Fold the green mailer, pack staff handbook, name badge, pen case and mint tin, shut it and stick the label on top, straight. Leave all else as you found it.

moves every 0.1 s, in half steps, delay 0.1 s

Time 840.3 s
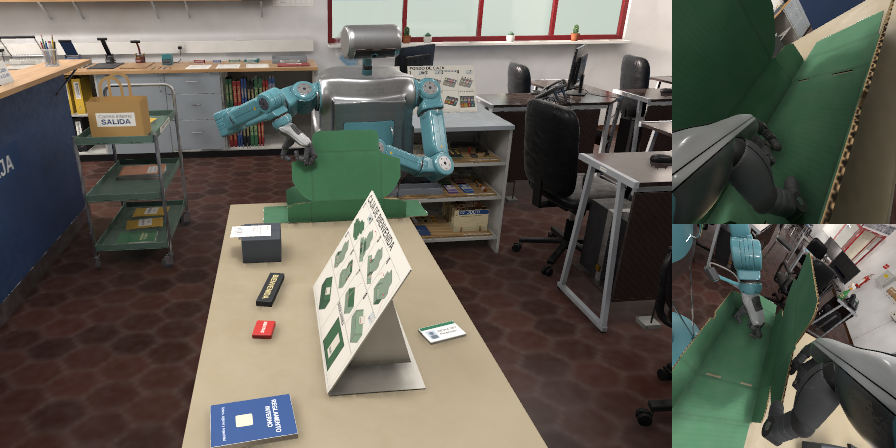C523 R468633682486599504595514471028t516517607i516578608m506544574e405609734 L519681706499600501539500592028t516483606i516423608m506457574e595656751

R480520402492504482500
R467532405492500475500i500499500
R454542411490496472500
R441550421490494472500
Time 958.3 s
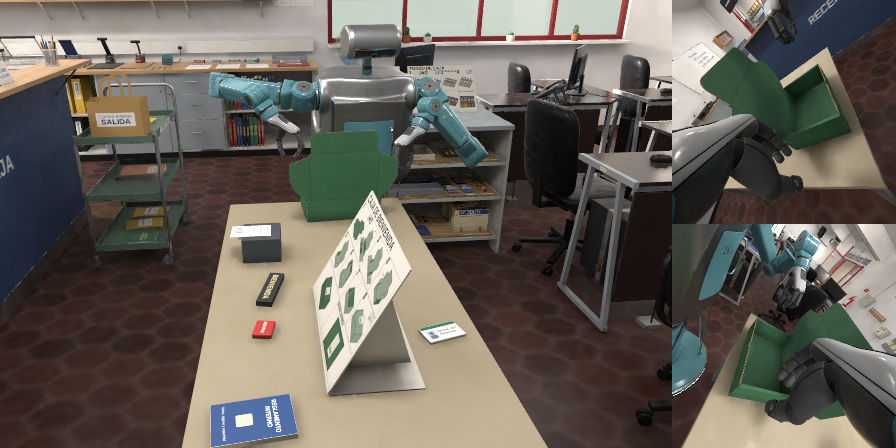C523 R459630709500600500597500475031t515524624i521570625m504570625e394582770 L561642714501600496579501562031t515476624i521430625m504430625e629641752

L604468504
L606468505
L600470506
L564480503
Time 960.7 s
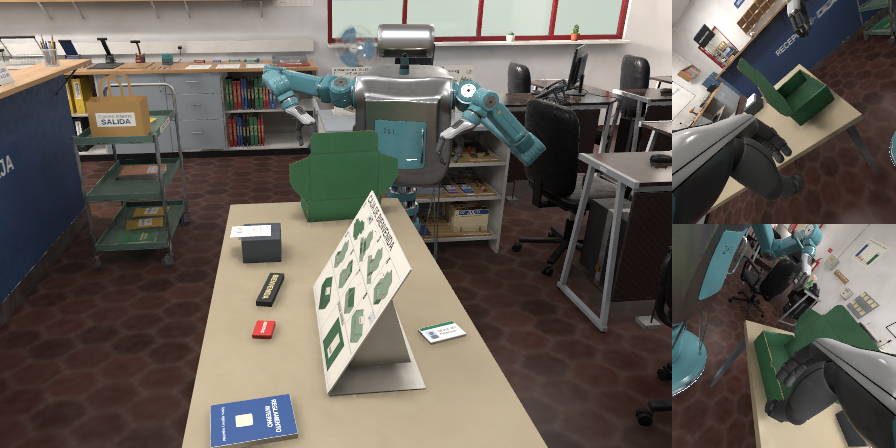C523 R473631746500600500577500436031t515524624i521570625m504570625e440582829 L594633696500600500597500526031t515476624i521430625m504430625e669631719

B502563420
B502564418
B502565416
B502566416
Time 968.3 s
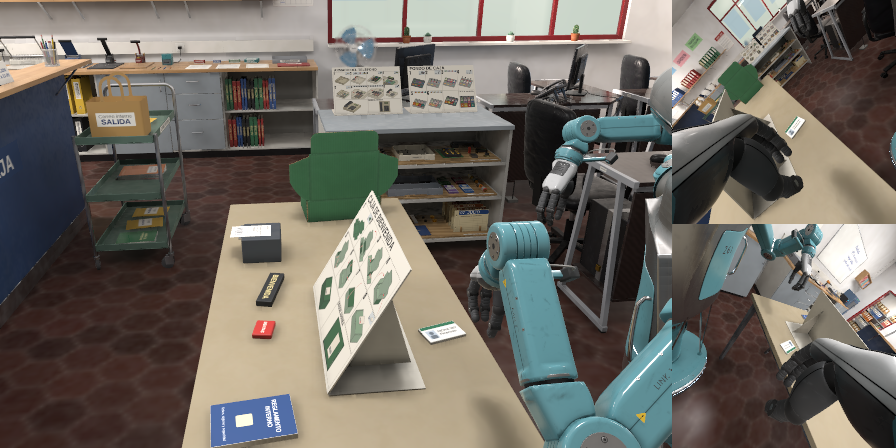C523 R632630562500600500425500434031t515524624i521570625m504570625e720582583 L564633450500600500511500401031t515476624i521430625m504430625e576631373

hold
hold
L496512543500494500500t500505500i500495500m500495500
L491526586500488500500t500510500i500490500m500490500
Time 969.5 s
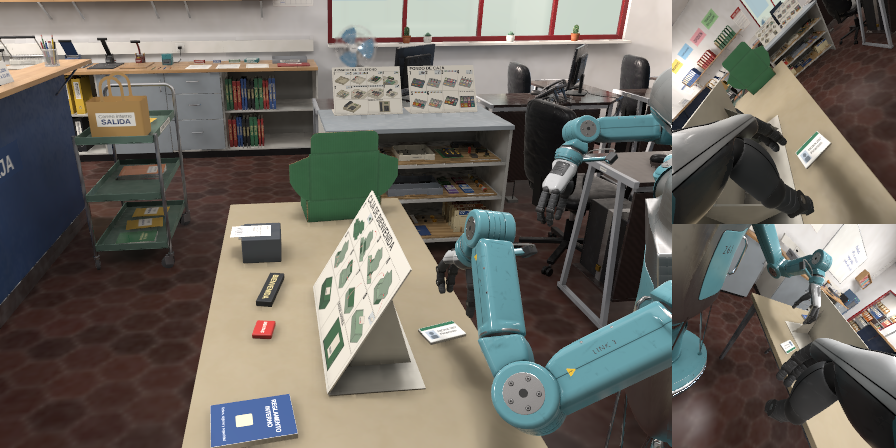C523 R632630562500600500425500434031t515524624i521570625m504570625e719582583 L561645492500600501530501405080t515501624i521406626m504406625e569637409

L491556586503488501500
L494568563503492501500
L497550534
hold
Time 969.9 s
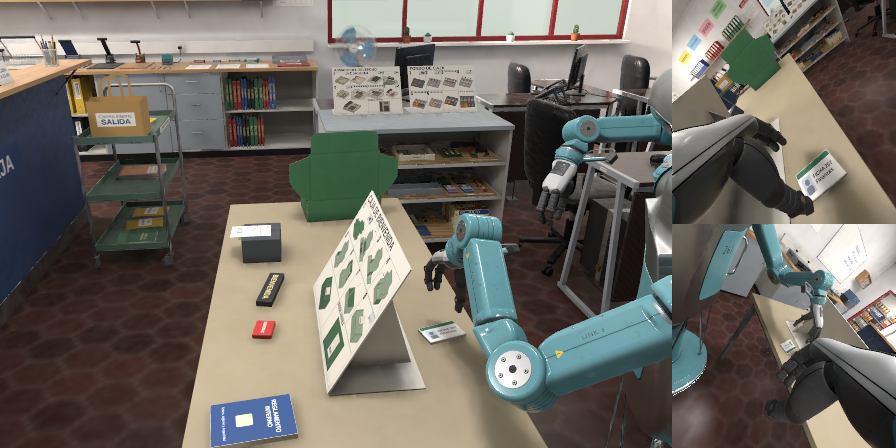C523 R633631562500600500425500434031t515524624i521570625m504570625e719582583 L559656510500600501538501407080t515501625i521406626m504406625e573640423

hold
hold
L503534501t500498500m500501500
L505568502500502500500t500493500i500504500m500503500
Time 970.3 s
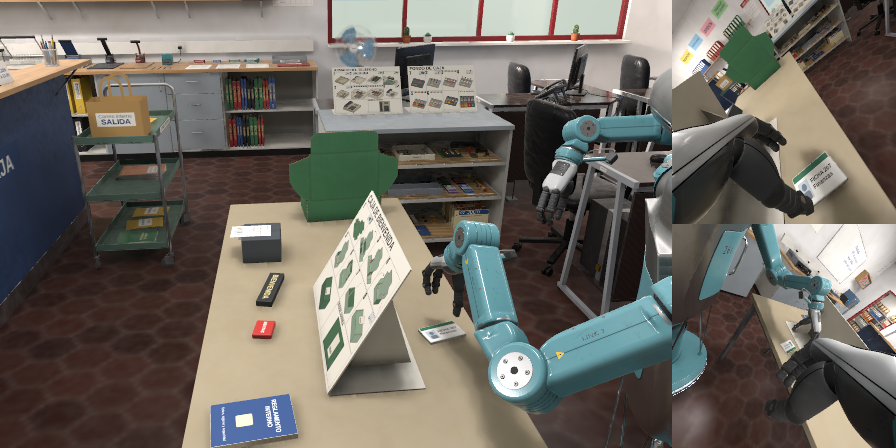C523 R633630562500600500425500434031t515524624i521570625m504570625e719582583 L559658512499600502538502407080t515501625i521406626m504406625e574641423

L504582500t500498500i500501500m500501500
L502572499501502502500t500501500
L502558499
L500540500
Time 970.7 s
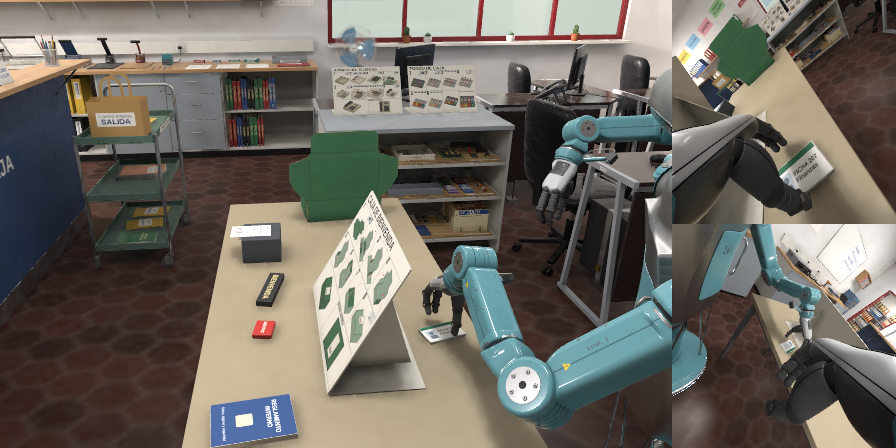C523 R632630562500600500425500434031t515524624i521570625m504570625e719582583 L560673512499600502537502407075t515498625i521407626m504407625e578647420

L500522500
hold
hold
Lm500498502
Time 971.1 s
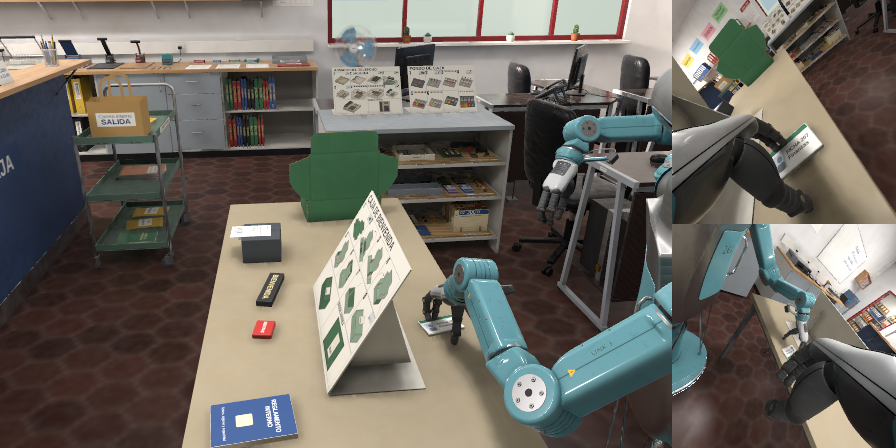C523 R633630562500600500425500434031t515524624i521570625m504570625e719582583 L560676512498600505536505407077t515499625i521407626m504408624e580648419

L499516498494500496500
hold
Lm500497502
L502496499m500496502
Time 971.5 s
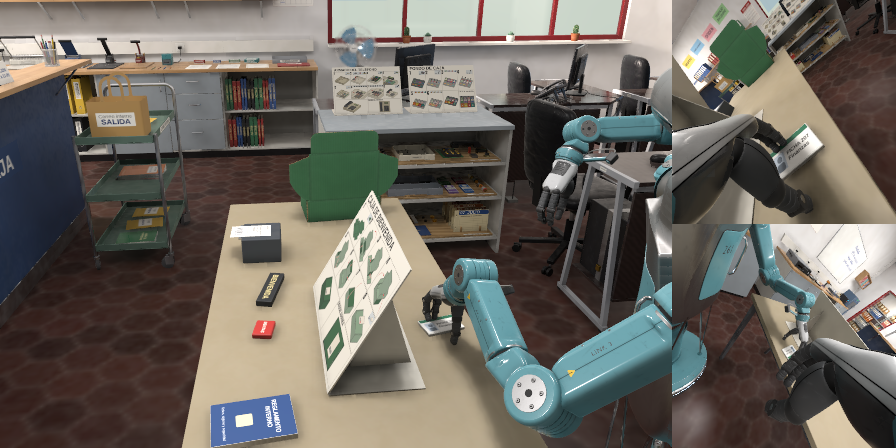C523 R633630562500600500425500434031t515524624i521570625m504570625e719582583 L560676513498600505536505407076t515499625i521407626m504409625e580648419

L502458504494498496500
L501454519m500497501
L502490536497498499500m500501499
L504532535
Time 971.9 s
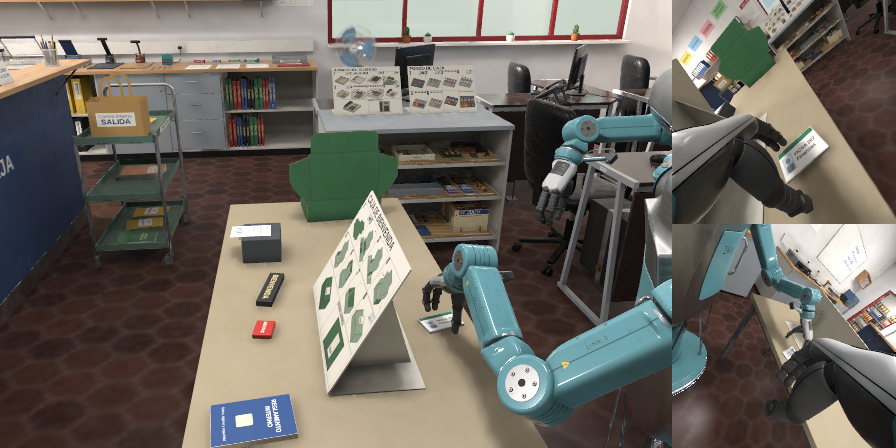C523 R632630562500600500425500434031t515524624i521570625m504570625e719582583 L560670515499600503537503407078t515499625i521407626m504405627e578646422

L502546521m500502499
L500536506
L500518500
hold
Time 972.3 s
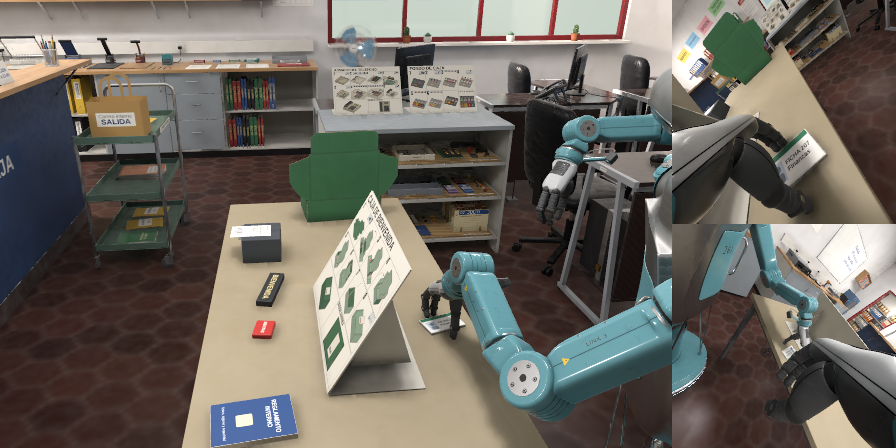C523 R633630562500600500425500434031t515524624i521570625m504570625e719582583 L560677519499600502538502407078t515500624i521407626m504407625e580647426

hold
Lt501498500i500502500m500503500
Lt500495500i500504500m500505500
Li500504500m500505500
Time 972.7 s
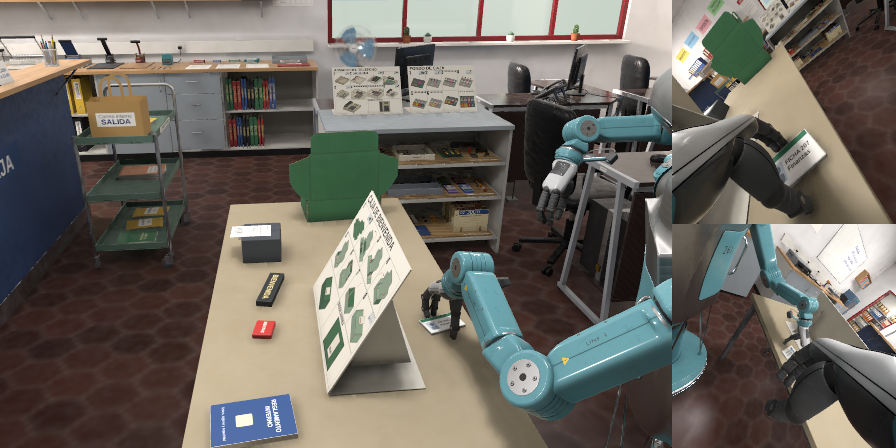C523 R633630562500600500425500434031t515524624i521570625m504570625e719582583 L560678519499600501538501407077t515500624i521408626m504408625e580647426

Lt500494500i500504500m500505500
Li500504500m500505500
Lt501493500i500504500m500505500
Li500504500m500505500
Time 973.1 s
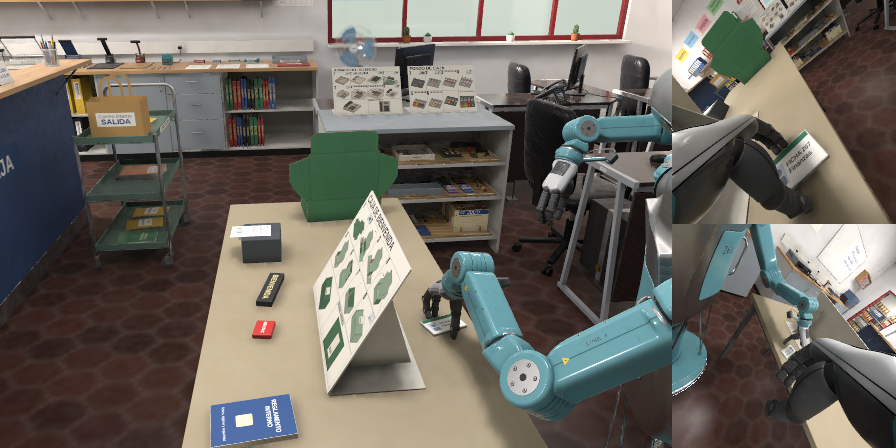C523 R633630562500600500425500434031t515524624i521570625m504570625e719582583 L561678519500600501538501407070t514499624i521413626m504414625e580647426

Lt501493501i500504500m500505500
Lt500493501i500504500m500505500
Li500504500m500505500
Li500505500m500505500
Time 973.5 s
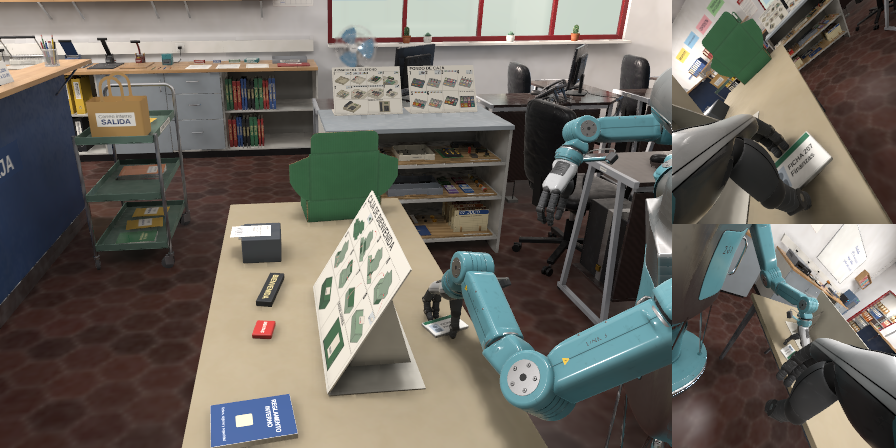C523 R633630562500600500425500434031t515524624i521570625m504570625e719582583 L561677519499600501538501407062t515496624i521418626m504420625e580647426

Lt500495500i500505500m500505500
Li500505500m500505500
Li500505500m500505500
Lt500499500i500505500m500501500
Li500506500
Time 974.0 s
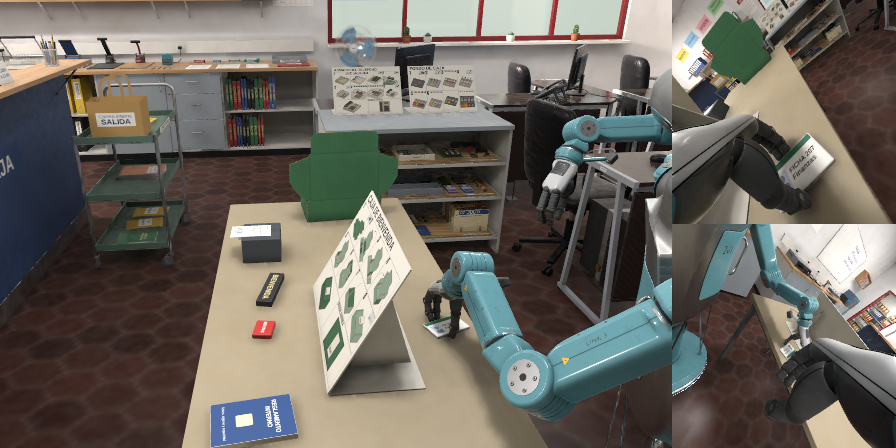C523 R633630562500600500425500434031t515524624i521570625m504570625e719582583 L560677519499600502538502407056t515496624i521424626m504426626e580647426

Lt501494500i500502499m500501499
Lt501489500i500504499m500503499
Lt501485500i500506499m500504499
L499498498t501487500
L499488498t501486500i500507499m500504499
L500466500
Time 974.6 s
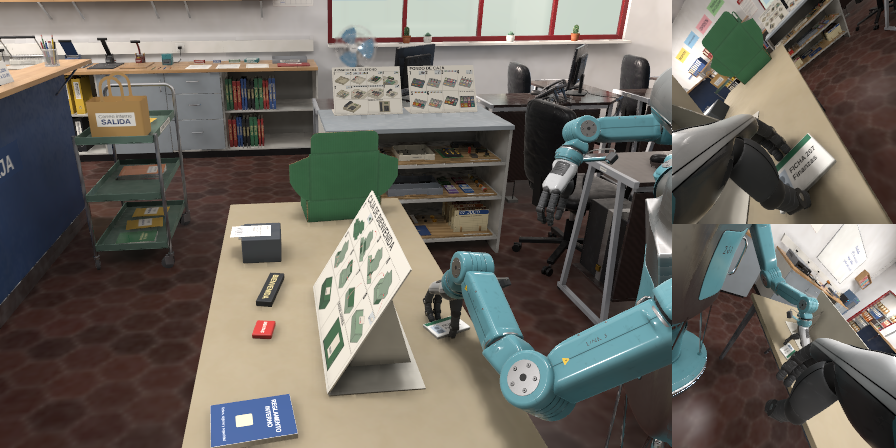C523 R633630562500600500425500434031t515524624i521570625m504570625e719582583 L560677519500600501538501407054t515495624i521425625m504426625e580647426

L501444497m500505499
L501424487
L501414467
L503428436
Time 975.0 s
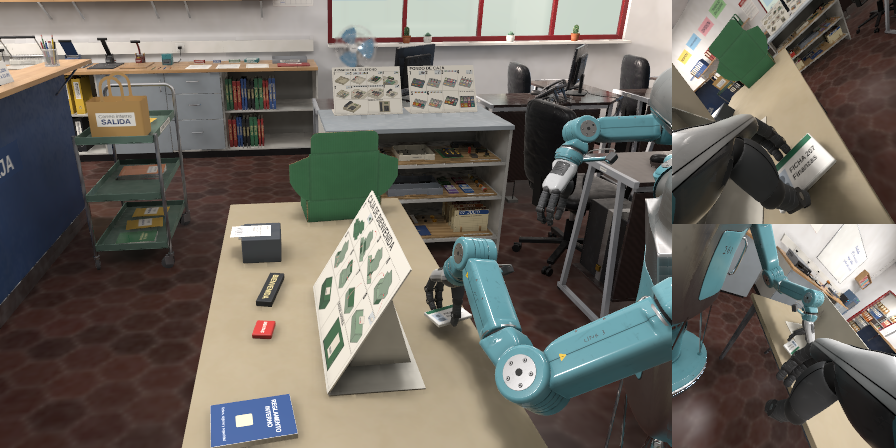C523 R633630562500600500425500434031t515524624i521570625m504570625e719582583 L561667518499600502538502407053t515494624i521425625m504426625e577644427

L504450407
L504464392
L505470389
L508472390
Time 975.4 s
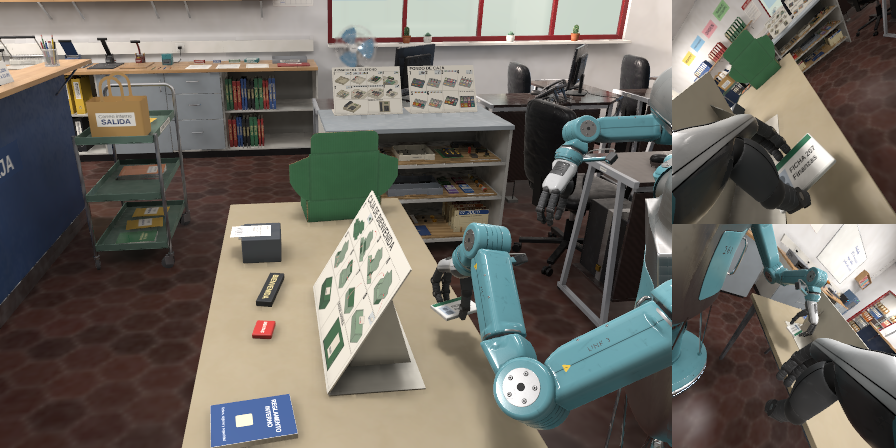C523 R632630562500600500425500434031t515524624i521570625m504570625e720582583 L561655500499600503538503407053t515494624i521425625m504426625e574643414

L508472390497502497500
L505470389
L505470389
L507470388497500499500
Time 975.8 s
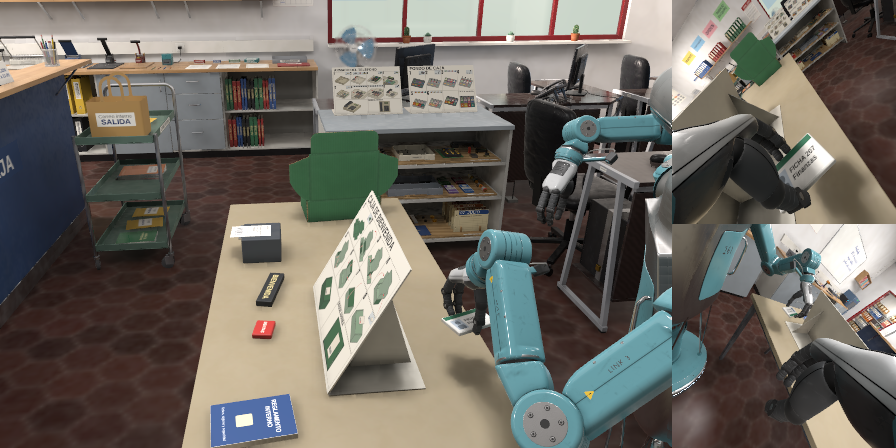C523 R632630562500600500425500434031t515524624i521570625m504570625e720582583 L563648478499600502537502407053t515494624i521425625m504426625e574641395

L507472397
L505482435497502497500
L501494476
L498500496497500499500
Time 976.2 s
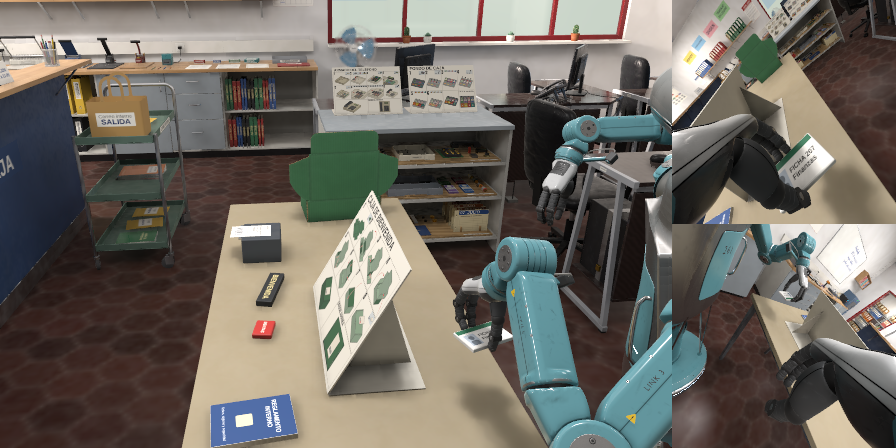C523 R633630562500600500425500434031t515524624i521570625m504570625e720582583 L564643458499600501537501407053t515494624i521425625m504426625e578636376

hold
hold
B500501499
B499505496
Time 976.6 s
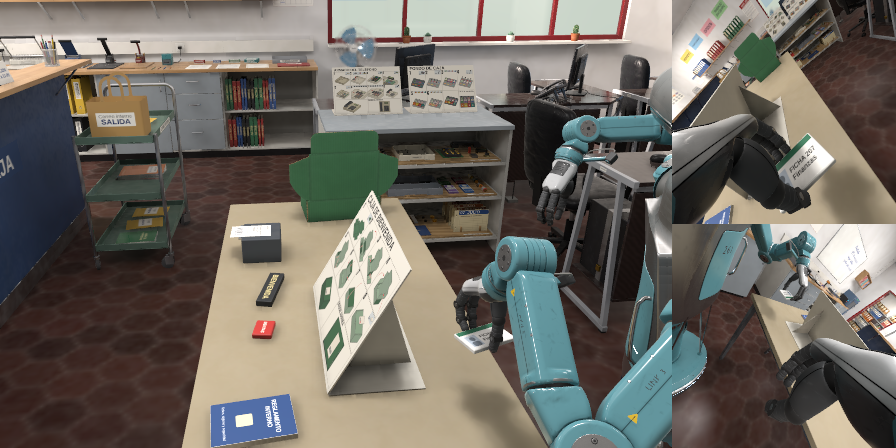C523 R633630562500600500425500434031t515524624i521570625m504570625e719582583 L564643457500600500537500407053t515494624i521425625m504426625e578636376

B497510491
B496516486
B495522482
L500502500 B494528477
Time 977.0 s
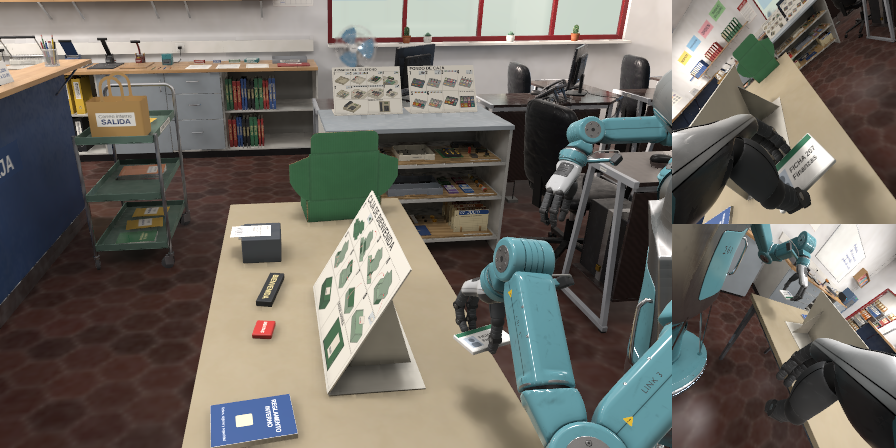C523 R635631559500600500423500436031t515524624i521570625m504570625e722582578 L563643456500600500534500406053t515494624i521425625m504426625e575636375

B492533472
Lt499487500 B491538468
B491543465
B490547461
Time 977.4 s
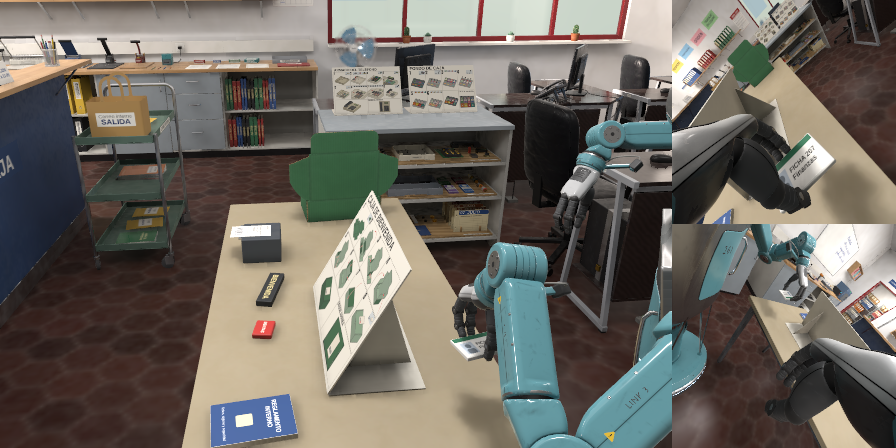C523 R640631548500600500418500442031t515524624i521570625m504570625e729582559 L561643452500600500527500404053t515494624i521425625m504426625e566636369

B489551458
B489555454
B488559451
B488562448
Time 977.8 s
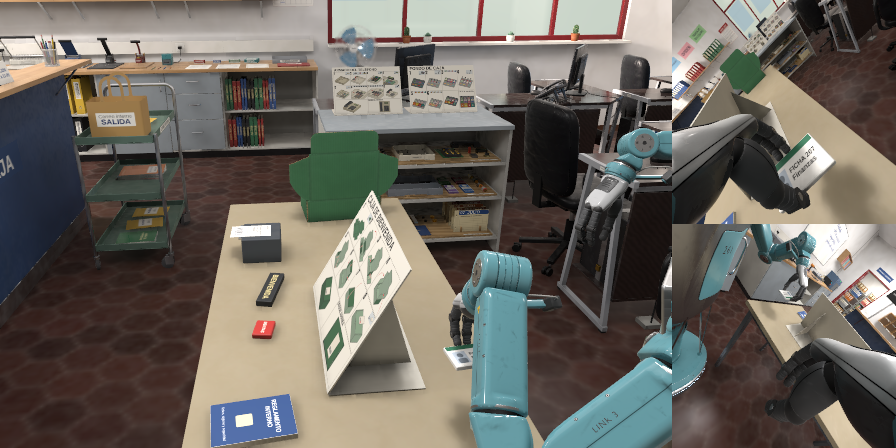C523 R647630530500600500412500453031t515524624i521570625m504570625e736582530 L556643444500600500514500401053t514494624i521426625m504426625e551636362

B487565446
Lt502487500 B487567445
B487569443
B487570441
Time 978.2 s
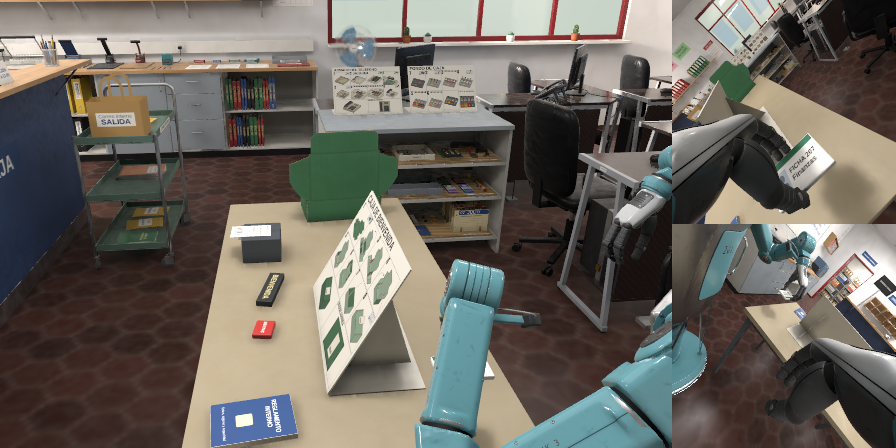C523 R653631506500600500405500468031t515524624i521570625m504570625e741582491 L549643436500600500498500400053t514494624i521426625m504426625e530636356

B486571440
B486572440
B486572440
B486572441
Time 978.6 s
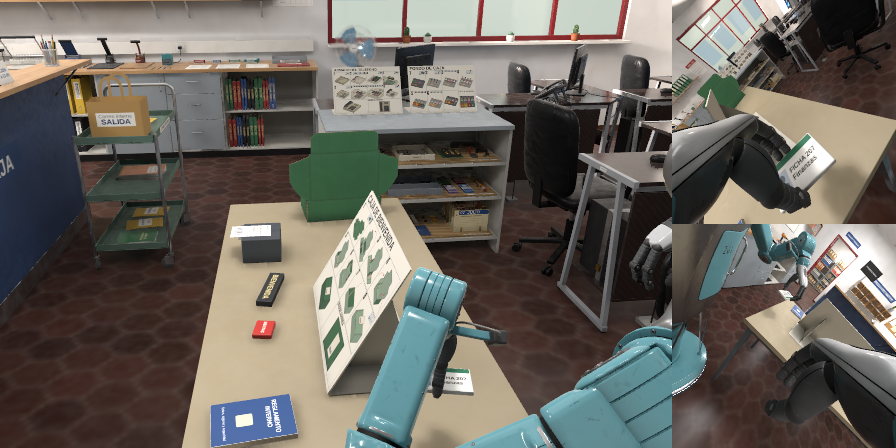C523 R654630478500600500401500486031t515524624i521570625m504570625e738582448 L539643429500600500480500402053t515494624i521425625m504426625e506636353

B486571441
B486570442
B487568443
B487566445
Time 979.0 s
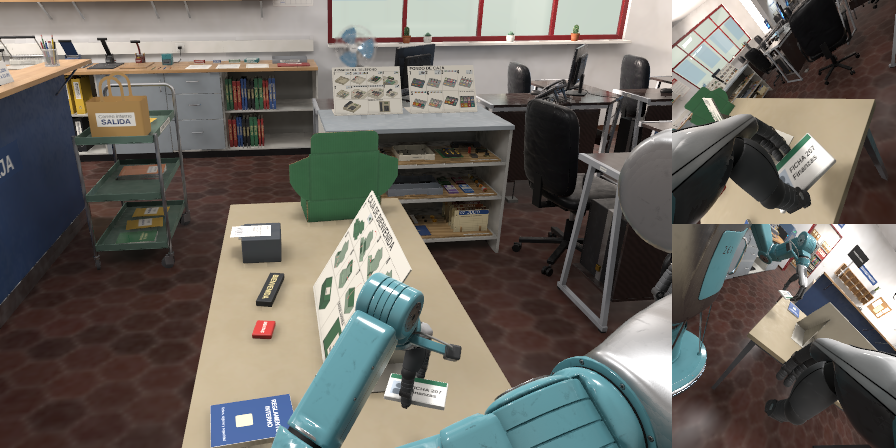C523 R650630451500600500400500504031t515524624i521570625m504570625e728582406 L529643423500600500462500407053t515494624i521425625m504426625e482636354

B487563447
B488561450
B488557453
B489553456
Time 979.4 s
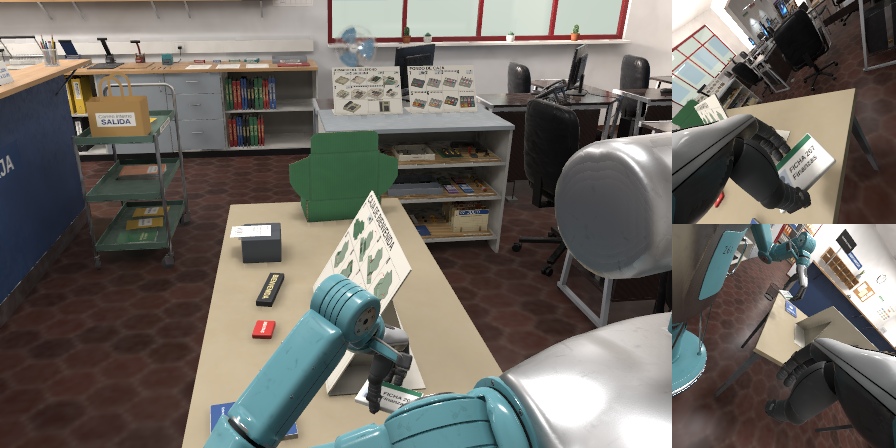C523 R643630428500600500402500520031t515524624i521570625m504570625e712582371 L518643419500600500448500415053t515494624i521425625m504426625e462636359

B490549459
B490545462
B491541466
B492536470
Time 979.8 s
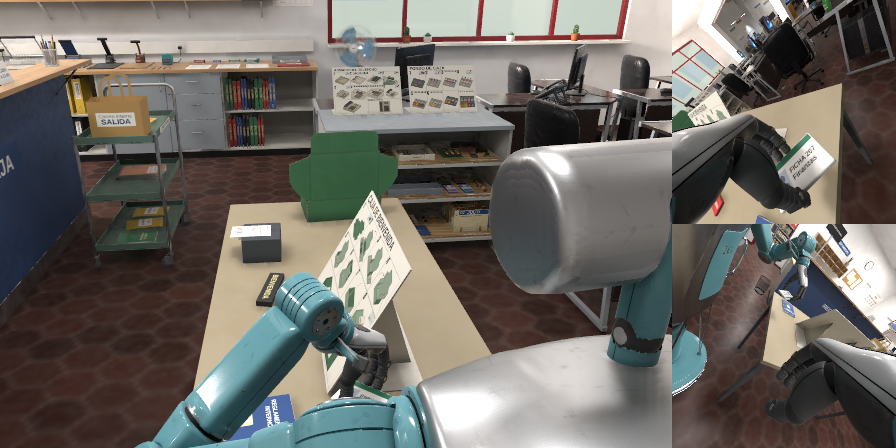C523 R635630411500600500405500532031t515524624i521570625m504570625e696582345 L510643418500600500438500422053t515494624i521425625m504426625e446636366

B493530474
B494525479
Lt500487500i499507499m501505499 B496520484
B497514488
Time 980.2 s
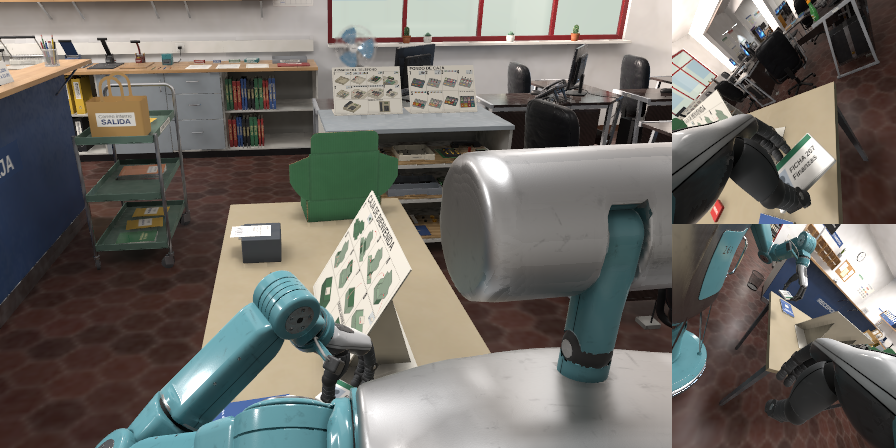C523 R628630400500600500408500540031t515524624i521570625m504570625e684582330 L504643418500600500431500427053t515494624i521425625m504426625e437636371

B498508493
B499504497
B499504498
B499507495
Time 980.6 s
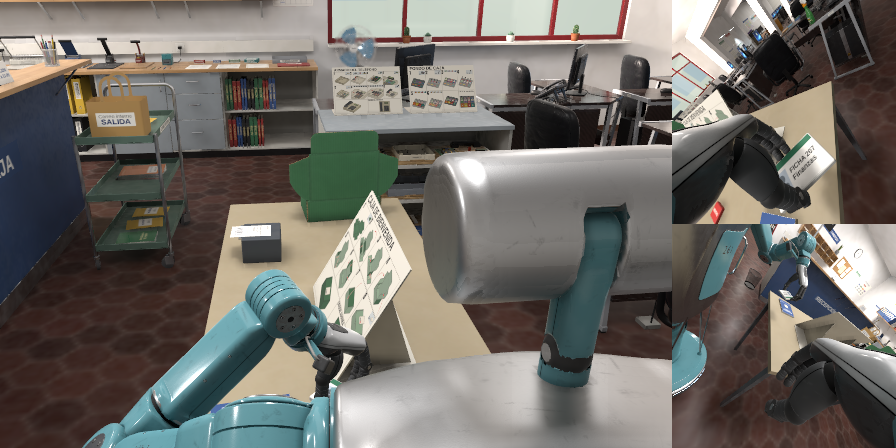C523 R626630397500600500409500542031t515524624i521570625m504570625e680582326 L503643418500600500430500429053t515494624i521425625m505426625e434636372

B499513491
B499520487
B498525484
B497530481
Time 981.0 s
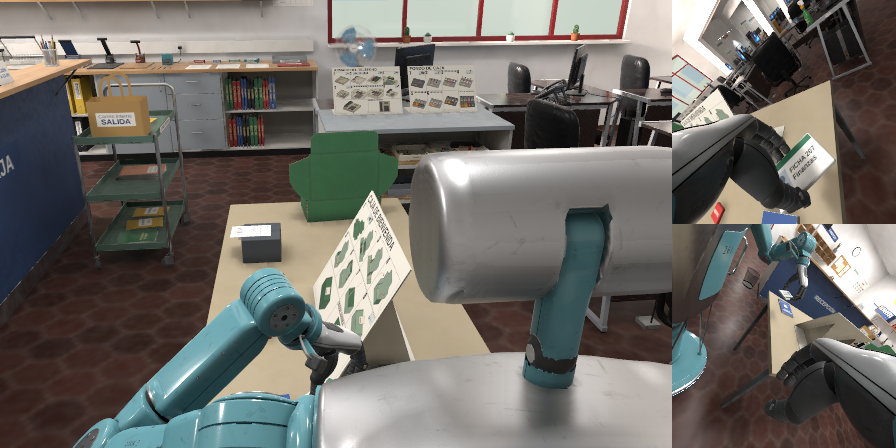C523 R623631395500600500410500544031t515524624i521570625m504570625e675582322 L500643418500600500428500431053t515494624i521425625m505426625e430636375

B497535478
B497539474
B497544471
B497548469
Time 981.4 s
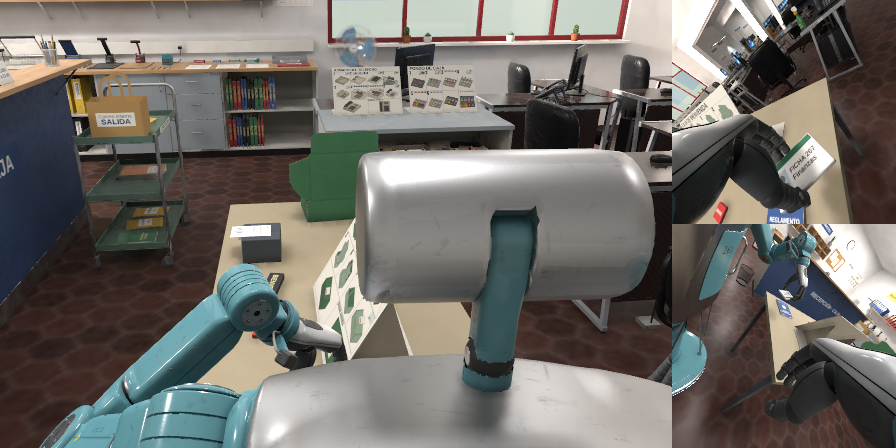C523 R613631388500600500413500550031t515524624i521570625m504570625e660582312 L492643420500600500423500436053t515494624i521425625m505426625e419636381

B497552466
B497555464
B497559462
B496562460
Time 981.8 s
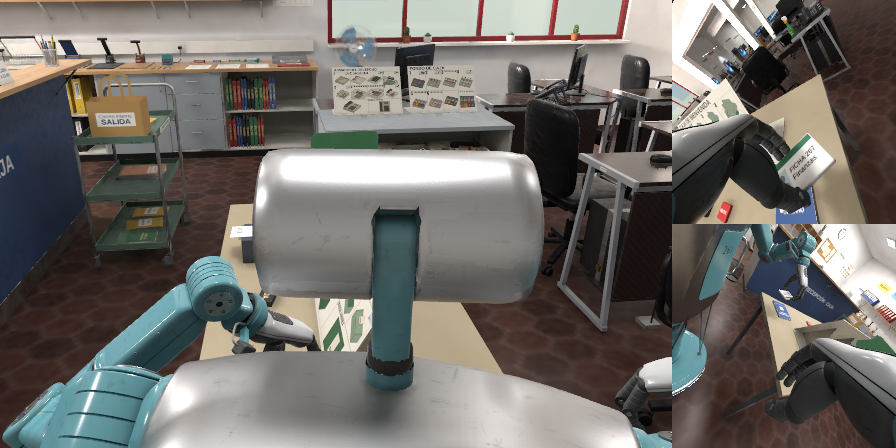C523 R598631380500600500419500559031t515524624i521570625m504570625e637582300 L481643424500600500417500444053t515494624i521425625m505426625e405636393

B496565457
B497568456
B497570455
B496571454
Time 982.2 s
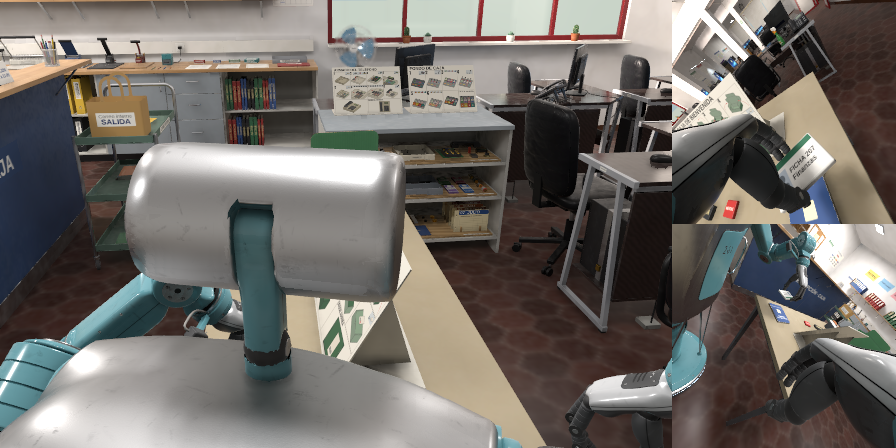C523 R578630372500600500427500568031t515524624i521570625m504570625e606582287 L467643430500600500411500455053t515494624i521425625m505426625e387636409

B496572452
B496573452
B497574452
B497574452
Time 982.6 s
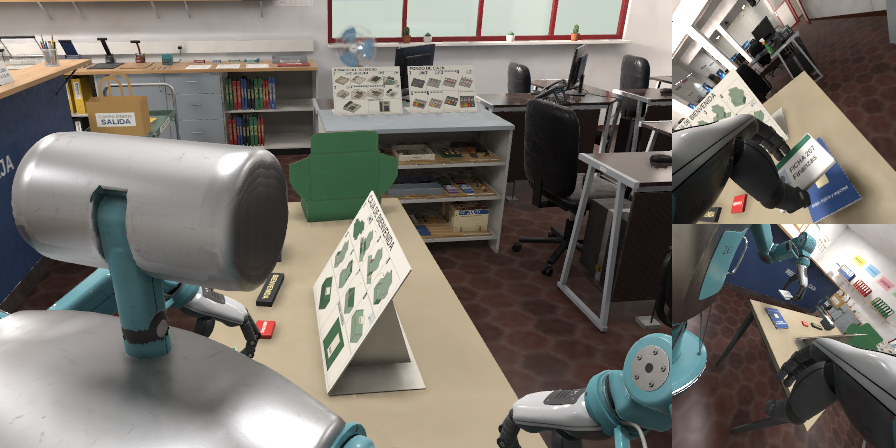C523 R554630366500600500438500578031t515524624i521570625m504570625e570582278 L453643440500600500405500468053t515494625i521425625m505426625e371636430

B496574452
B496573453
B496572453
B497570454
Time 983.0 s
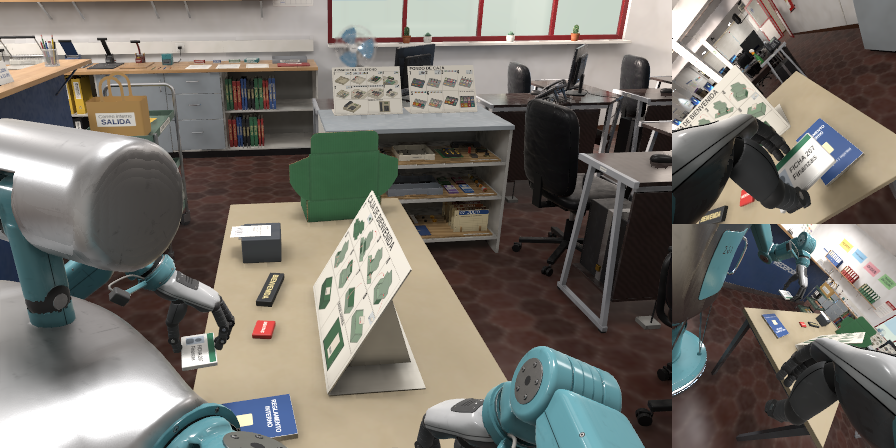C523 R529630363500600500450500586031t515524624i521570625m504570625e532582274 L440643451500600500402500482053t515494625i521425625m505426625e357636454

B497568456
B496565457
B496563459
B497560461
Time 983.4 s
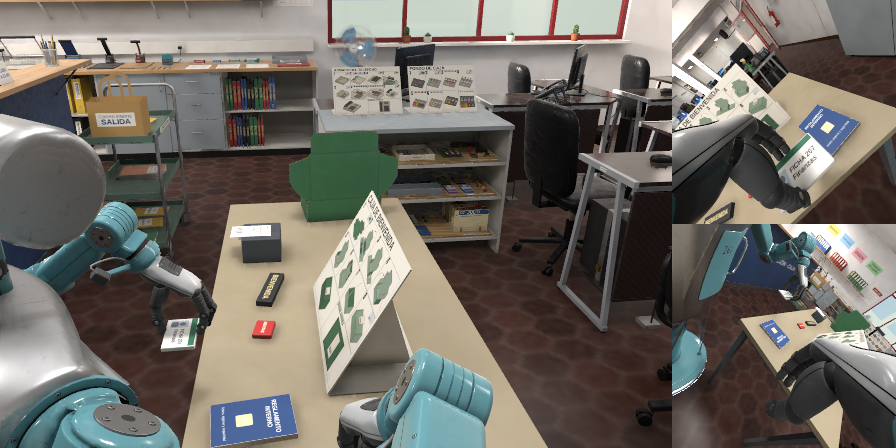C523 R506630365500600500462500593031t515524624i521570625m504570625e497582276 L430643464500600500400500496053t515494624i521425625m505426625e348636477

B497557463
B497553465
B497549468
B497545471
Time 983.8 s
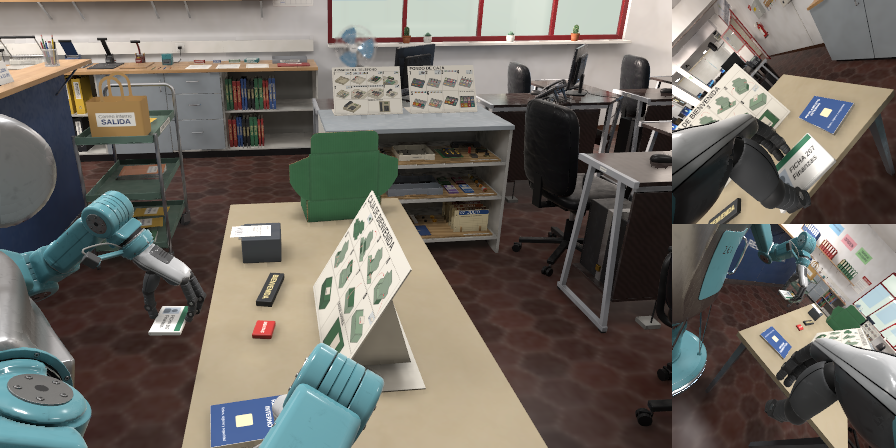C523 R487630368500600500473500596031t515524624i521570625m504570625e467582281 L422643475500600500400500507053t515494624i521425625m505426625e343636498

B497540474
B497536477
B497531480
B498526483
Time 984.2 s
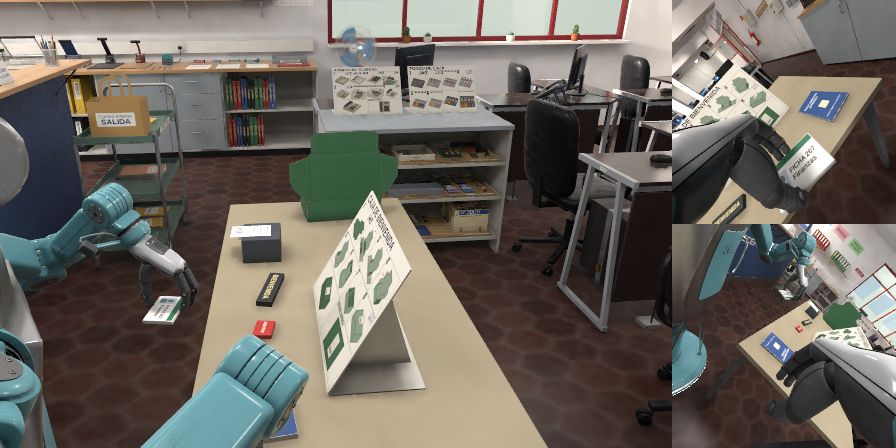C523 R473630372500600500481500598031t515524624i521570625m504570625e447582286 L418643484500600500401500515053t515494624i521425625m505426625e341636513

B498520486
B499515490
B499510494
B500504497
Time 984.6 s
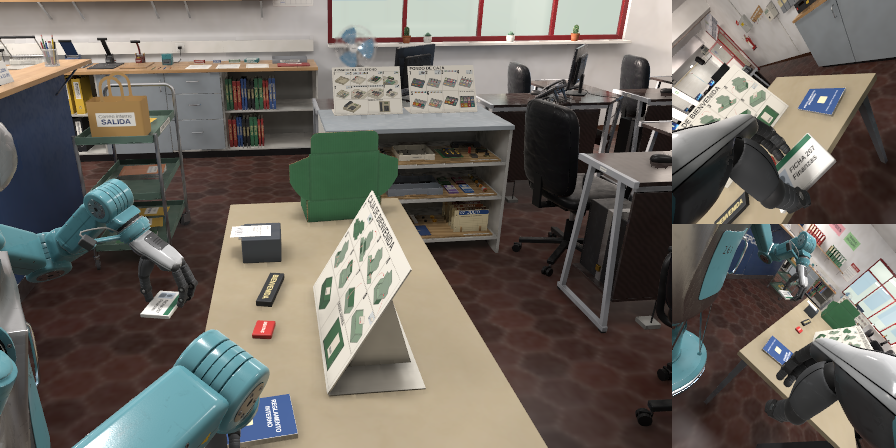C523 R466630374500600500485500599031t515524624i521570625m504570625e436582290 L416643488500600500402500520053t515494625i521425625m505426625e340636521

hold
hold
hold
hold
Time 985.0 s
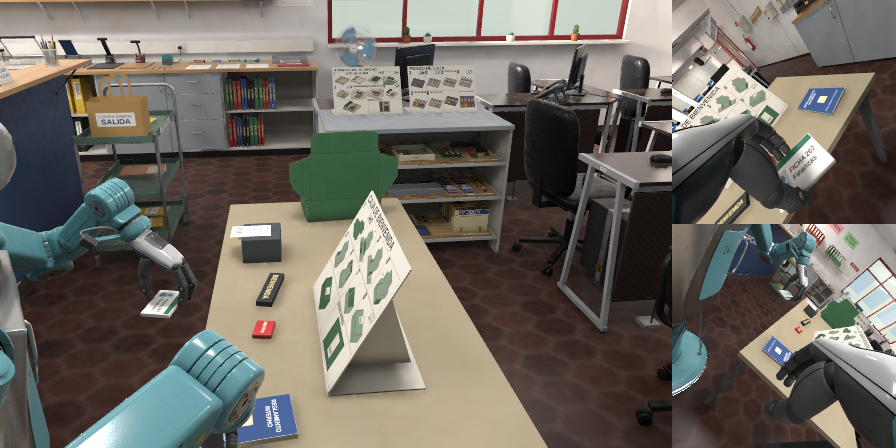C523 R466631374500600500486500599031t515524624i521570625m504570625e435582290 L416643489500600500402500520053t515494625i521425625m505426625e340636522

Rt500499500i500502500
Rt500488502i500515500m500507501
Rt498469499i500532496m500522499
Rt499455491i500548487m500546491
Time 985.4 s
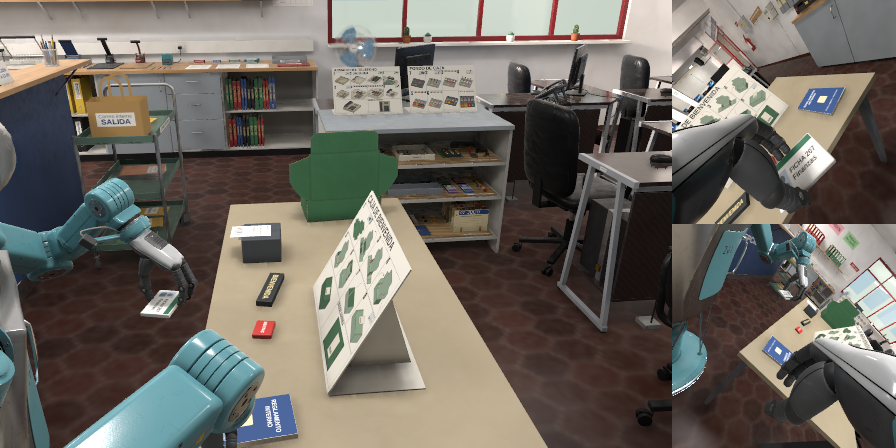C523 R466631374500600500486500599037t515521625i521574626m504571625e435582290 L416643489500600500402500520053t515494624i521425625m505426625e340636522

Rt500454482i500542484m500551484
hold
Rt501484488i500512491m500517490
Ri500505496
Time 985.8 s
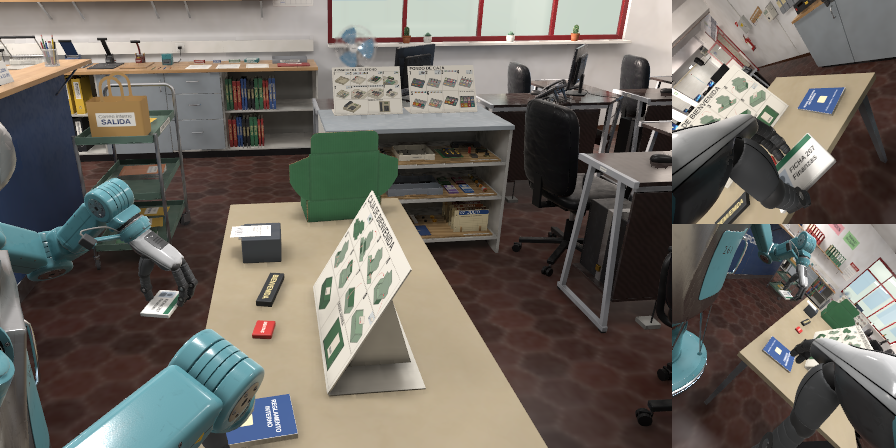C523 R466630374500600500486500599096t515472614i521625611m504625613e435582290 L416643489500600500402500520053t515494624i521425625m505426625e340636522

Rm500502498
R500504515t500505505i500496504m500495504
R498516553500498500500t500512510i500489509m500489509
R496526584t500510508i500493506m500493505
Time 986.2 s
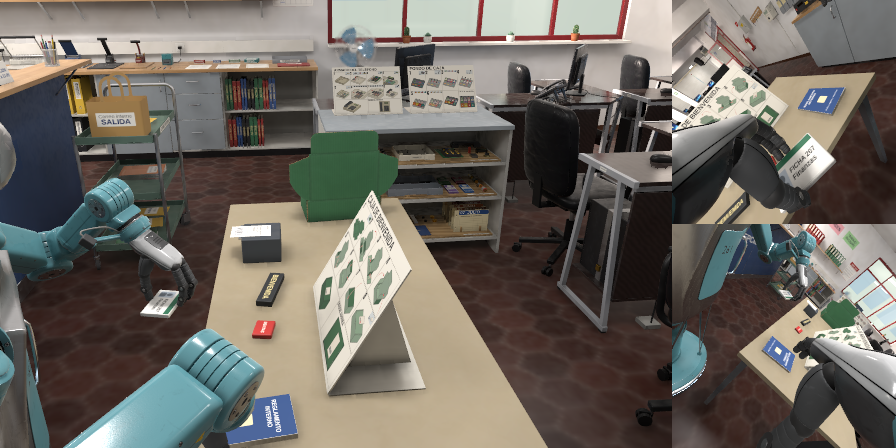C523 R466631375500600500486500599096t515465607i521629608m504629609e436583290 L416643489500600500402500520053t515494624i521425625m505426625e340636522

R496530599502496499500t500502501i500499501m500499500
R494530600i500498502m500497502
R494530600502498499500t500499499i500496503
R494530600502498499500t500501501
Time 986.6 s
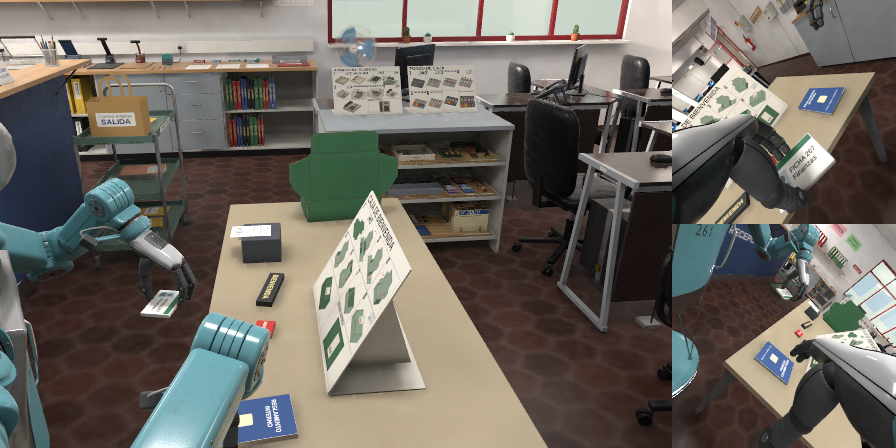C523 R465637394500600500483500599096t515472613i521622614m504622614e455596302 L416643489500600500402500520053t515494625i521425625m505426625e340636522

R494530600502496499500i500497502m500498502e562556591
R495530597502496499500t500502501e550550594
R495528597502496499500t500503502e541546593
R495532597t500502501i500497501m500498501
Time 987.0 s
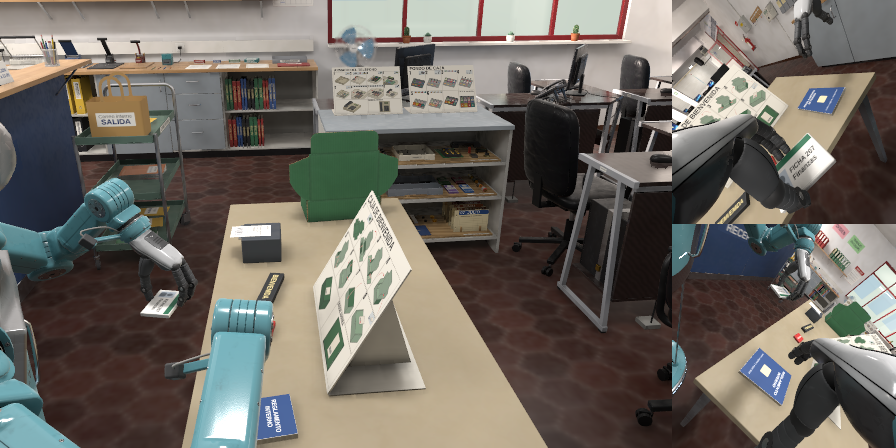C523 R464643415500600501481499598096t515474615i521618617m504618618e469609322 L416643489500600500402500520053t515494625i521425625m505426625e340636522

R496532599502498499500t501500500i500500499m500499500
R495540591504498498500t501500500i500501500 Li501507499m499505499
R497558571504498498500t500501501m500501500
R497564545502498499500m500501500
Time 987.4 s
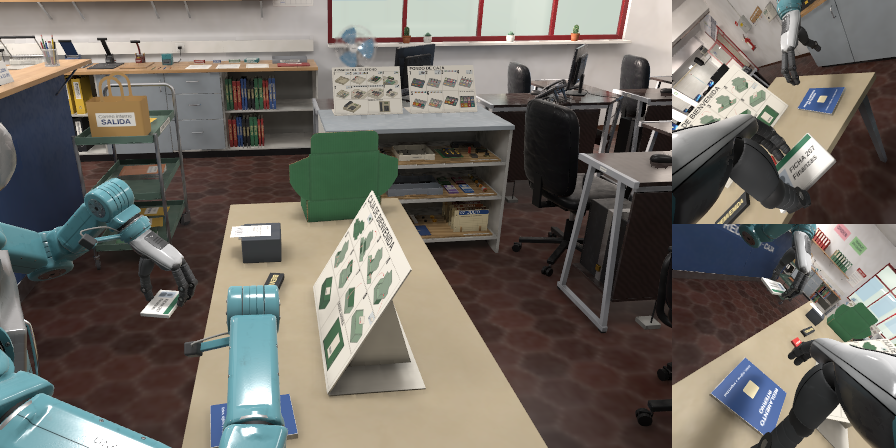C523 R463650436499600501479499598096t516475616i521617617m504617619e474618342 L416643489500600500402500520053t515494624i521425625m504426625e340636522

R500540520
hold
hold
hold
